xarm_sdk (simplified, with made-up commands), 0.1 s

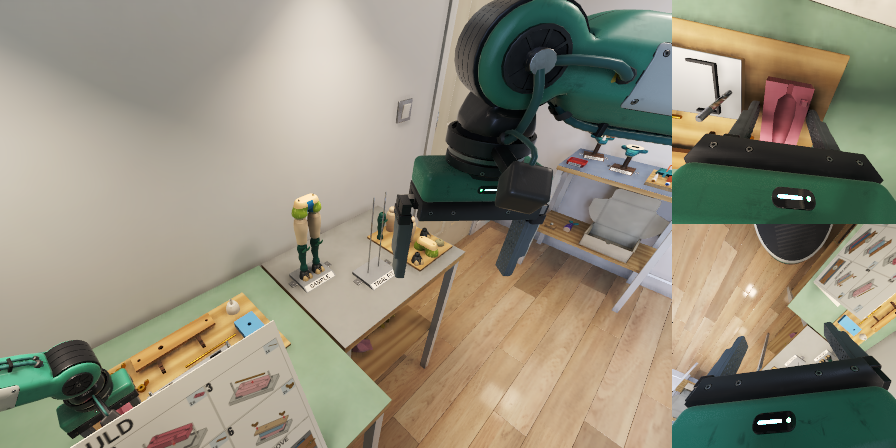R 401 -139 1247, 0 0 -100, 0 100 0, 110. L 446 438 774, 1 0 -100, -68 73 0, 68. Base. Camera 143 -1 1481, 82 -2 -57, -3 -100 0
right.set_servo_cartesian([400.5, -139.2, 1246.6, -179.9, -0.1, 180.0])
right.set_gripper_position(850)
left.set_servo_cartesian([446.4, 438.2, 774.4, -179.8, 0.3, -137.2])
left.set_gripper_position(522)
base.move(0.0, 0.0, 0.0)

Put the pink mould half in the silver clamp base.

right.set_servo_cartesian([400.4, -139.2, 1246.8, -180.0, -0.1, 180.0])
left.set_servo_cartesian([446.2, 439.0, 775.3, -179.8, 0.3, -137.2])
left.set_gripper_position(344)
